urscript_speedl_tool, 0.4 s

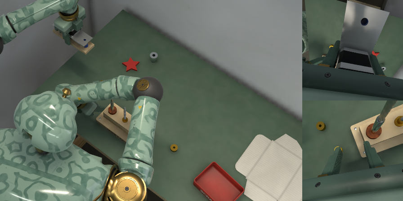R -139 1488 845, 40 84 36, 68 -1 -73, 46. L -226 1343 1042, 1 100 0, 60 0 80, 48. Base. Camera 1578, 4 86 50, 100 -4 0

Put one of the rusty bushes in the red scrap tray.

speedl(in_tool([0.048, 0.093, 0.059, -0.22, 0.00, 0.35]), a=5) # right
rq_move(148) # right
speedl(in_tool([0.000, 0.000, 0.000, 0.00, 0.00, 0.00]), a=5) # left
rq_move(168) # left
set_base([0.000, 0.000, 0.000])
